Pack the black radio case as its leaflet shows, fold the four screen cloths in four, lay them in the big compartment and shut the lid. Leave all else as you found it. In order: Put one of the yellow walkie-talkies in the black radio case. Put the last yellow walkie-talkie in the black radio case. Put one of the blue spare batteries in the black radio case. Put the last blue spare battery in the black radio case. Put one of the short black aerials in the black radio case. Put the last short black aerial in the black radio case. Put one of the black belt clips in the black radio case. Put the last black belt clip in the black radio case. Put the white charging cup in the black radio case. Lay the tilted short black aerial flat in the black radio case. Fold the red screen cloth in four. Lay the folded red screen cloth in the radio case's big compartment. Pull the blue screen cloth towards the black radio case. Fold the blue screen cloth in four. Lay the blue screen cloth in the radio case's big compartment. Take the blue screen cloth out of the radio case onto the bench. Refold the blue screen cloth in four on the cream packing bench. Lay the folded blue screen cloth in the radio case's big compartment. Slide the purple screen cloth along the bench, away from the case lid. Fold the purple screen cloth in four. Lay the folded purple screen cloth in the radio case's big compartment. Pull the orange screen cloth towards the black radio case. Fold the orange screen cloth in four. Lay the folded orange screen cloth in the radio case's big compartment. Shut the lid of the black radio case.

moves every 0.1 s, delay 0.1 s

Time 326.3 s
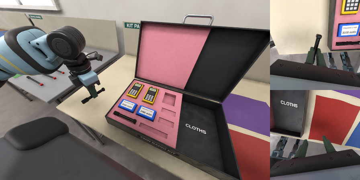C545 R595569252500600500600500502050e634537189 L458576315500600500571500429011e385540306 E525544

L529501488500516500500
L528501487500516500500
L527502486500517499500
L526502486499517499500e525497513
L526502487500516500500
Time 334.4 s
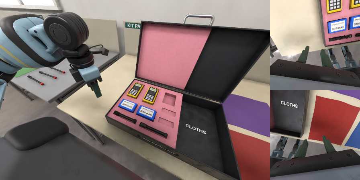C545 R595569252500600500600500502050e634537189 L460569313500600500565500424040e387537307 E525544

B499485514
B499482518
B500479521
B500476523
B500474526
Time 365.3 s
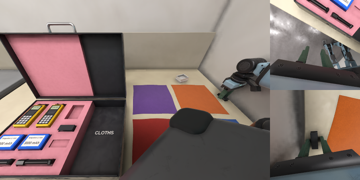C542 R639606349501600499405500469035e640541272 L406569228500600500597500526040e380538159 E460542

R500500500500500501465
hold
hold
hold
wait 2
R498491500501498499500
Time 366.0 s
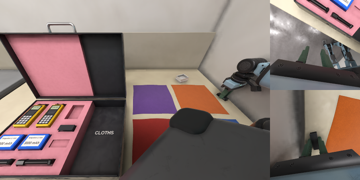C542 R639606349500600499405500469021e640541272 L406569228500600500597500526040e380538159 E460542

R496480500501496499500
R492473500500493500500
R487472500500490500500
R481478500500487500500
R475485499499484500500e500502501
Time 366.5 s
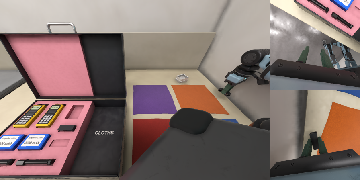C542 R633594348500600501411501455021e640538271 L406569228500600500597500526040e380538159 E460542

R472490500499482500500e499501505
R472491500500482500500e499500505
R472491499500482500500
R472491499500482500500
R472492500499482500500
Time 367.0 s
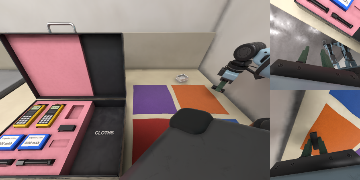C542 R618588348501600501431501427021e640538273 L406569228500600500597500526040e380538159 E460542

R472492500499482500500
R472491499499482500500
R472491499500483500500e497503512
R472491500500483500500e497505513
R472492500499482501500
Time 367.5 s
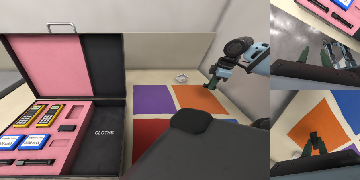C542 R603583348501600501459501409021e638538279 L406569228500600500597500526040e380538159 E460542

R472492499499482501500
R472491499500482500500
R472492498500482500500
R472493497499482500500
R471495494499482500500
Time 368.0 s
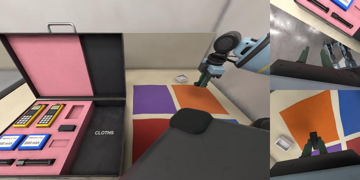C542 R588579347501600500493500400021e636539287 L406569228500600500597500526040e380538159 E460542

R471497491500482500500
R470499489500483500500e495505513
R470499488500483500500
R470499488500482500500
R470499488499482500500
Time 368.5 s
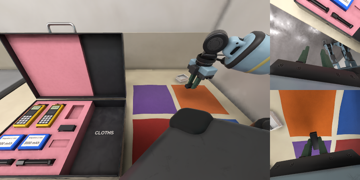C542 R572578341501600501526501403021e632540295 L406569228500600500597500526040e380538159 E460542

R470499488499482501500
R470499488499482501500
R470499488500482500500
R470499488500482500500
R470499488499483500500
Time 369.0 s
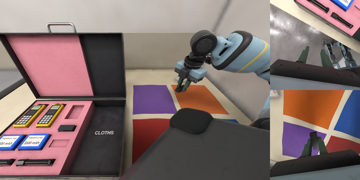C542 R556577334501600501557500418021e625540306 L406569228500600500597500526040e380538159 E460542

R470498488499483500500
R470499488500482500500
R470499488500482500500
R470499488500482501500
R470499488499482501500
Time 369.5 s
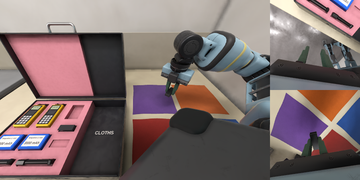C542 R539576327501600501581500441021e613542319 L406569228500600500597500526040e380538159 E460542

R470498488499482500500e472501523
R469498489500482500500e468499523
R469499489500482500500
R470499488500482500500
R471498487500483501500
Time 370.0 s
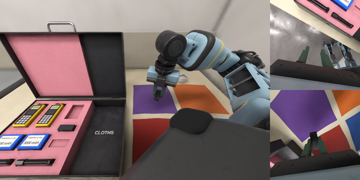C542 R523575321501600501596499472021e596542331 L406569228500600500597500526040e380538159 E460542

R471500487500483501500
R471501486500482500500
R471501485499482500500
R471501484499482500500e466498510
R471501484500482500500e467492508
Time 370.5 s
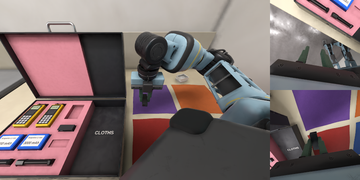C542 R507575313501600500600499505021e577543338 L406569228500600500597500526040e380538159 E460542

R471501484500482501500e465491505
R471502484500482501500e465496504
R472502484500482500500e465497503
R472501484500482500500e467490501
R471501484500482501500e467490499
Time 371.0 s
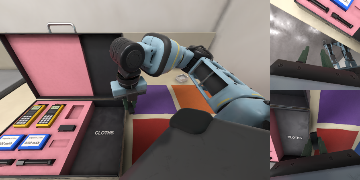C542 R492577304501600500592499539021e558539340 L406570228500600500597500526040e380538159 E460542

R471501485500483501500e467495498
R472501485500483500500
R472501484500482500500
R472502484500482500500
R471502484500482501500
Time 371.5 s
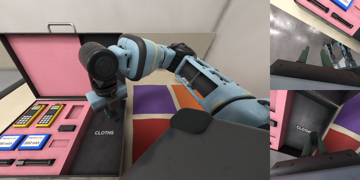C542 R476577296501600501574499567021e539538338 L406569228500600500597500526040e380538159 E460542

R471502484500482501500
R471501484500482500500
R471502485500482500500
R470503486500482500500
R468504486500482501500
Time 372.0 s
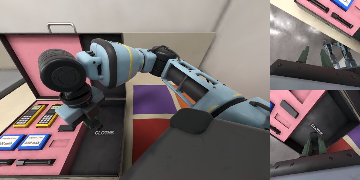C542 R460578288501600501547499588021e522539332 L406569228500600500597500526040e380538159 E460542

R467505487500483501500
R466506487500483500500
R466506488500482500500e473499482
R466506488500482501500
R467507488500483501500
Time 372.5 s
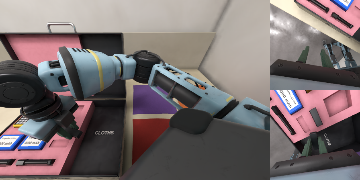C542 R442581281501600500516500599021e506540322 L406569228500600500597500526040e380538159 E460542

R471511489500486501500
R477514492500489501500
R486516496500494500500
R492515498500498500500
R497509499
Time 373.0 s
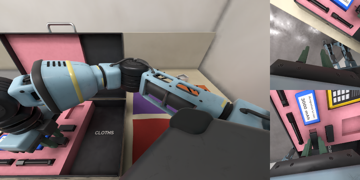C542 R431589277501600500499500600021e498544315 L406569228500600500597500526040e380538159 E460542

R499503500
hold
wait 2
R500500501
R499501501
R499502501
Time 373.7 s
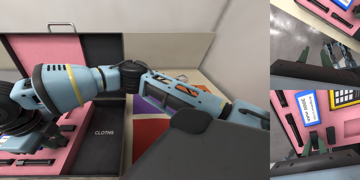C542 R431590277500600500499500600021e498544315 L406569228500600500597500526040e380538159 E460542

R499503500
R500504500
R500504500
R500504500
R500503500
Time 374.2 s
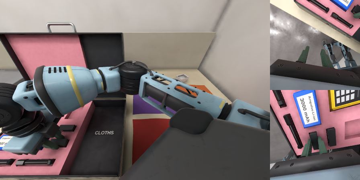C542 R430591277500600500499500600021e498545314 L406569228500600500597500526040e380538159 E460542

R500504500
R500500500
hold
hold
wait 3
R500500500500500500510
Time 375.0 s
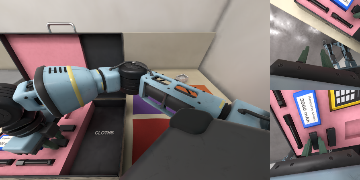C542 R431591277500600500499500600021e498545314 L406569228500600500597500526040e380538159 E460542

R500500500500500500508
hold
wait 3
R501491500
R502481501
R507474503
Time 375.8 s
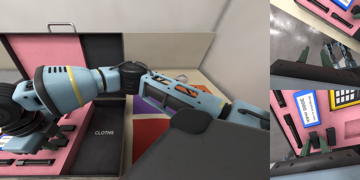C542 R431589277500600500499500600029e498543315 L406569228500600500597500526040e380538159 E460542

R514474505500499501506
R526480509
R536487513500499500510
R541492515e533490525
R543494515500498500505e537483524
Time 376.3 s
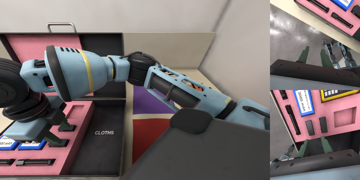C542 R444578282499600500497500600040e510538324 L406569228500600500597500526040e380538159 E460542

R544494515e540487523
R544495516500498499504
R543497519500498499500
R542498521500498499504
R542500521500498499500
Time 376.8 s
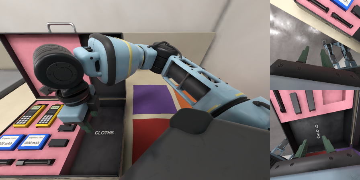C542 R467576291499600501494499600053e532536336 L406569228500600500597500526040e380538159 E460542

R542500522500498499504
R542501522500498499500
R542500522500498499504e550501506
R541500522500498500500
R541500522500498500503
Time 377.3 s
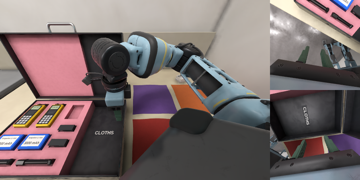C542 R490576303500600500490500599061e559538340 L406569228500600500597500526040e380538159 E460542

R541500522500498499500
R541500522501498499504
R542500522501498499500
R542500522500498499503
R540500524500498499500
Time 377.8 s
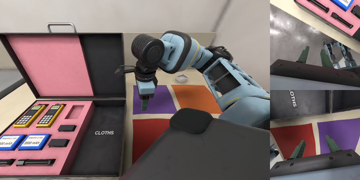C542 R512576315500600500486500599071e587541335 L406570228500600500597500526040e380538159 E460542

R539501526501497499500
R538501527
R537501528500498500503
R537502529500497500500
R537502529
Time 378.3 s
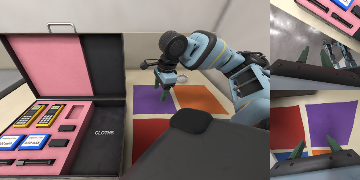C542 R533576329499600500481500598074e609542322 L406569228500600500597500526040e380538159 E460542

R537501529501498499500
R537501529501497499503
R537502529500497499500
R537502529500498499500
R537501529501498499500e513501486
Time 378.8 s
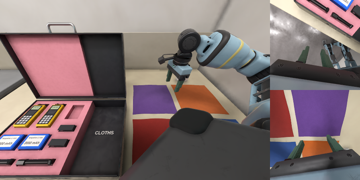C542 R553577345500600500477500597077e621542311 L406569228500600500597500526040e380538159 E460542

R537501529501497500503e510502489
R535502530500497500500e507502492
R533504532500498499500
R529507534500498499500
R525509537501497499500
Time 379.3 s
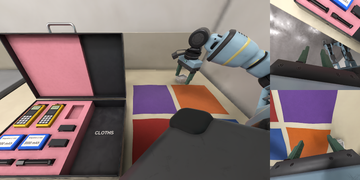C542 R572579362500600500472500596080e624542308 L406569228500600500597500526040e380538159 E460542

R522510539501497500500
R521511540500498500500
R521511541500498499500
R520511541501497499500
R518510538501497500500
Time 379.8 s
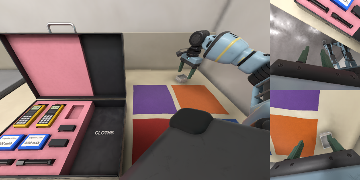C542 R584584383500600499468501595080e617543316 L406569228500600500597500526040e380538159 E460542

R516509533501498500500
R512507526501498499500
R508505519
R503503510
R501501503
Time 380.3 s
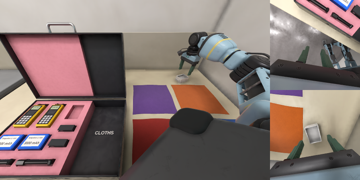C542 R591588397500600500464500593080e609544323 L406569228500600500597500526040e380538159 E460542

hold
hold
R499503499
R498507497500499500497
R497511495
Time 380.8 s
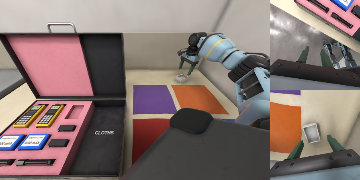C542 R591589397500600500464500593080e610544322 L406569228500600500597500526040e380538159 E460542

R497513494500499500500
R498514494
R498515496500499500496
R499515498
R500514499
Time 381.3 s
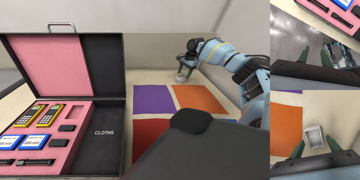C542 R590596395500600500462500593073e612545320 L406569228500600500597500526040e380538159 E460542

R500511500
R500508500
R500504500
hold
hold
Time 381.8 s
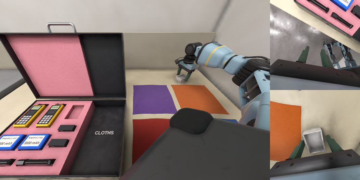C542 R590601395500600500462500593073e612546320 L406569228500600500597500526040e380538159 E460542

R500500500500500500496
hold
R500500500500500500496
R500500500500500500496
R500500500500500500496
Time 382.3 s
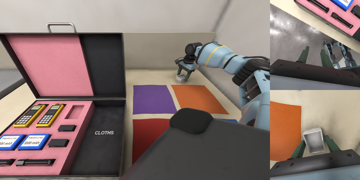C542 R590601395500600500462500593065e612546320 L406569228500600500597500526040e380538159 E460542

R500500500500500500496
R500500500500500500496
R500500500500500500496
R500500500500500500496
R500500500500500500496
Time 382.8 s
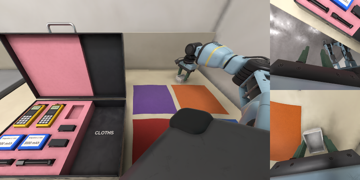C542 R590601395500600500462500593055e612546320 L406569228500600500597500526040e380538159 E460542

R500500500500500500496
hold
R500500500500500500496
hold
R500500500500500500505
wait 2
R500491500
R500481499
R498473496500502501500
R495470491499504501500
